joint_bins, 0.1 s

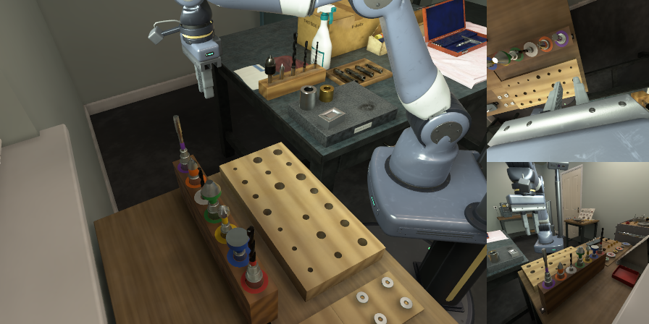R joints -6 39 43 0 98 -30, 601 54 1111, 1 0 -100, 58 -81 0, 24. Torso joints 460. Base. Camera 387 722 1506, 15 -73 -67, -99 -15 -6

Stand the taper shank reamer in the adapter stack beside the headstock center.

131 121 138 128 125 125 139 128 128 128 128
